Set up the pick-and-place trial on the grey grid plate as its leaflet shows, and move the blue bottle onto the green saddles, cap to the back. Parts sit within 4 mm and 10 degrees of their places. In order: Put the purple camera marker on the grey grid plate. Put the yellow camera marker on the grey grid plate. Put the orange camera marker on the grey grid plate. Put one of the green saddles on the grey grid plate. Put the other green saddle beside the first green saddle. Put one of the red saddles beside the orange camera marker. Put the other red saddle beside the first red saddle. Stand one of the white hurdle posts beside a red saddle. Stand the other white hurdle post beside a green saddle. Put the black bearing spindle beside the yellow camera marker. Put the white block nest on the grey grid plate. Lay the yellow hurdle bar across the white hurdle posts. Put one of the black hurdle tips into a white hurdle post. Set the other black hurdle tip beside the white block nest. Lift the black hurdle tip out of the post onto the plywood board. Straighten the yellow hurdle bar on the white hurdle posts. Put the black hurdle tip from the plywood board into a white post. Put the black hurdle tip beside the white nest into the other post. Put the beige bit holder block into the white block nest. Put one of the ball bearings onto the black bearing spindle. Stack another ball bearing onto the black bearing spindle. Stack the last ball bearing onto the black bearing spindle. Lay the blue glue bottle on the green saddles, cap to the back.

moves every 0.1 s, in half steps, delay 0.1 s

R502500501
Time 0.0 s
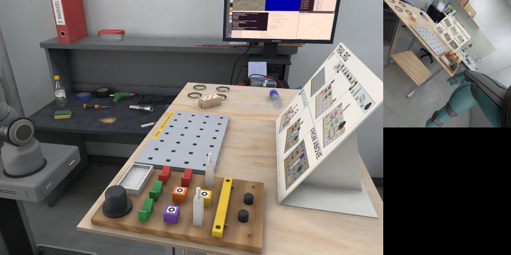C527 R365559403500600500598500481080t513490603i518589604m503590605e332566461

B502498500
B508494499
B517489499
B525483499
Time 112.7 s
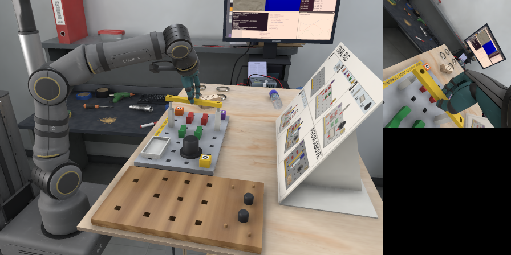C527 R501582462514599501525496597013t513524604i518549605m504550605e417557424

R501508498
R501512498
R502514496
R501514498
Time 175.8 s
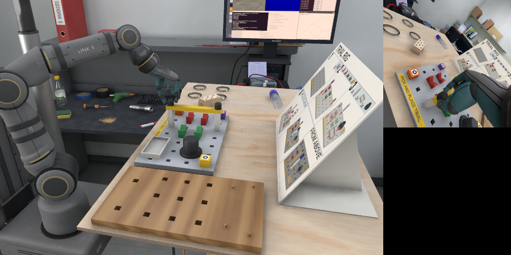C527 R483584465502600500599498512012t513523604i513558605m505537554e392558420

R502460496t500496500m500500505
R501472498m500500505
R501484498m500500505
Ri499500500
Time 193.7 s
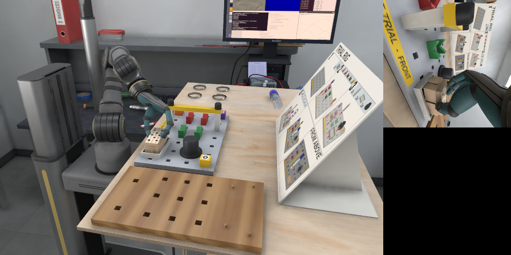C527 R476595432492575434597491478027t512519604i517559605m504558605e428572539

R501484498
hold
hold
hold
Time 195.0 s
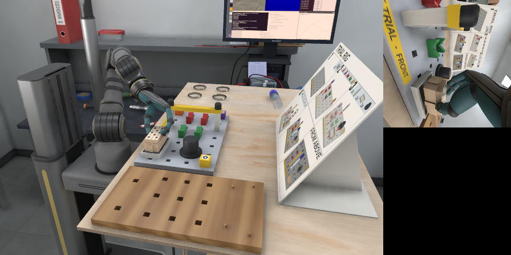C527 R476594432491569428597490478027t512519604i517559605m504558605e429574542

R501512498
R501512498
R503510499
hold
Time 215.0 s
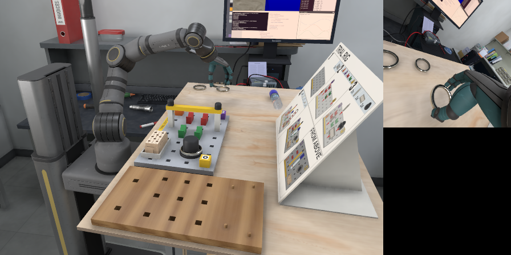C527 R525590527501600501589499546053t513506604i517572605m503572605e434570536

R467466359e510468448
R466474357e511470444
R464478356e512470438
R466478357e512470431
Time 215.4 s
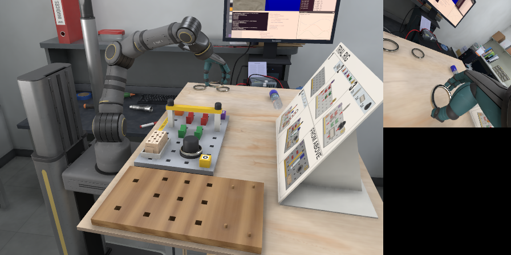C527 R520584506501600501589498545053t513506604i517572605m503572605e435565528

R466480357e511470424
R466480357e507472414
R464480356e502474405
R464480356e494476393
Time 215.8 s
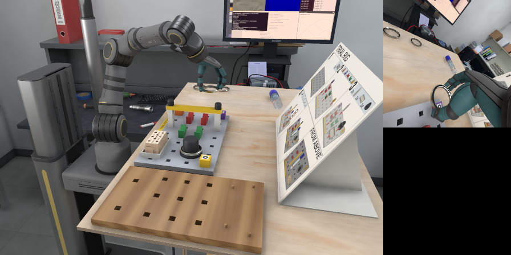C527 R514581484501600502589498546053t513506604i517572605m503572605e436560517

R464480356e483480379
R467480355
R466480357
R466482357
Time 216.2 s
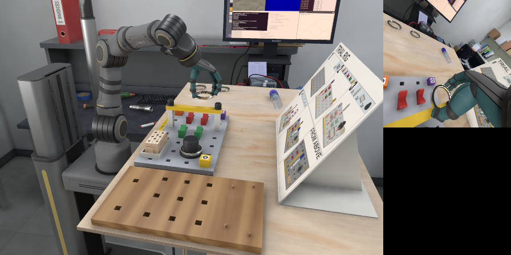C527 R509578462501600502589499546053t513506604i517572605m503572605e434557498

R466490357
R468504358
R472528373
R476548394
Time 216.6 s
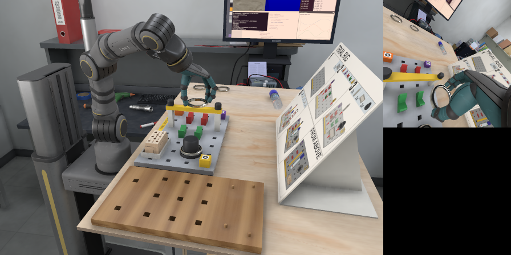C527 R503575440501600502589498546053t513506604i517572605m503572605e430560475

R483564427
R490568457
R495562481
R499550493
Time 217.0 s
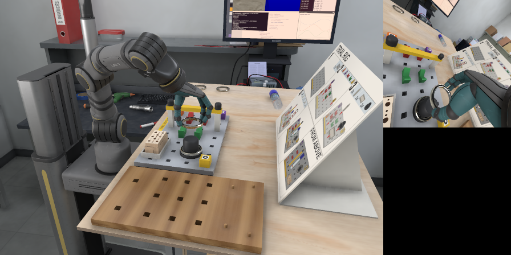C527 R500584426501600502589499546053t513506604i517572605m503572605e430564466

R501532498e488498503
hold
hold
hold
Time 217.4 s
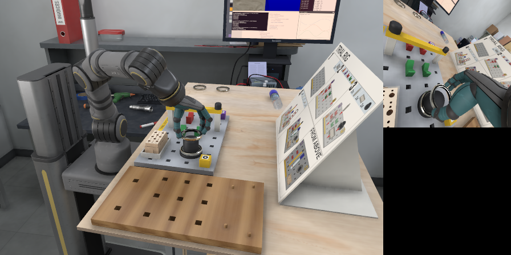C527 R499591425501600501589499545053t513506604i517572605m503572605e428563467

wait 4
R502498501
hold
hold
R502502501
R503506499
R503510499
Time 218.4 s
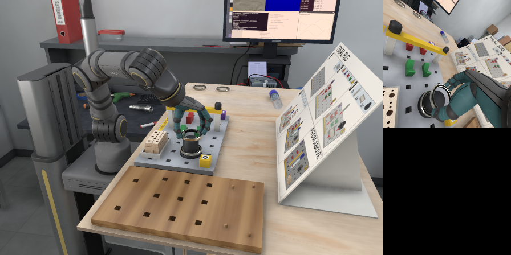C527 R499591425501600501589499545053t513506604i517572605m503572605e428563467

R501516498
R500526500
R500534500
R500538500
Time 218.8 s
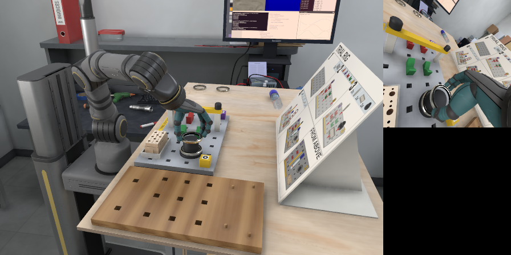C527 R499593425501600501589499545053t513506604i517572605m503572605e427563467

R502536501
R502526501
hold
hold
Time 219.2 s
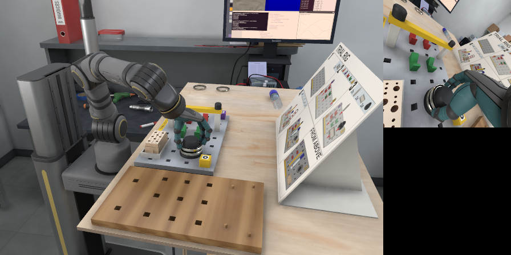C527 R499599425501600501589499545053t513506604i518572605m503572605e426563468

Rt501506500m501498499
hold
hold
hold
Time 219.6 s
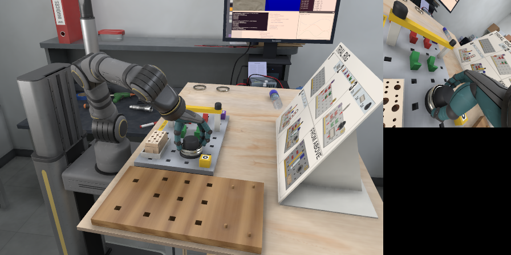C527 R499599425501600501589499545053t513506604i518572605m504572605e426563468

Rt500503500i500498500m500499500
R503498499t499500500i499500500m499500500
Rt500499500i500501500m500501500
Rt500498500i500502500m500502500
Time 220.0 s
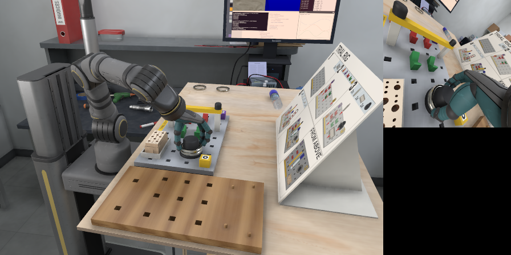C527 R499599425501600501589499545054t513505604i518572605m504572605e426563468

R500498500t500498500i500503500m500503500
R500494500t500497500i500504500m500504500
R500472500500502500500t500495500i500506500m500506500
R501442503
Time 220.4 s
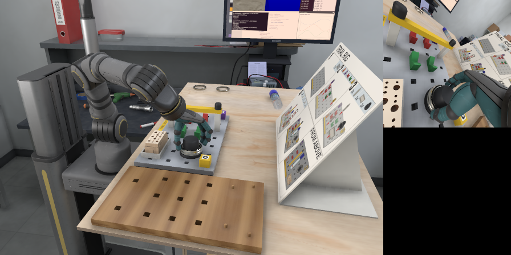C527 R499599425501600501589499545059t513503604i517575605m504575605e426563468

R504408511500506500500
R509386526500508500500t499499500
R514390558500508500500
R522410590500508500500
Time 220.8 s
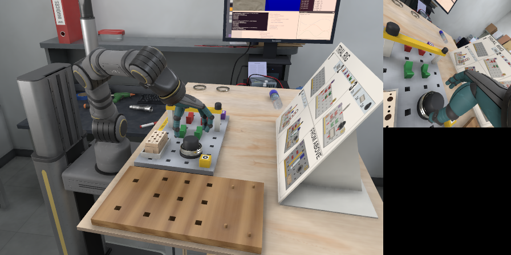C527 R500587426501600501590499543068t513499604i517580605m504579605e428563468

R529442619500508500500
R533472636502510501500
R537498642502510501500
R538516643502510501500
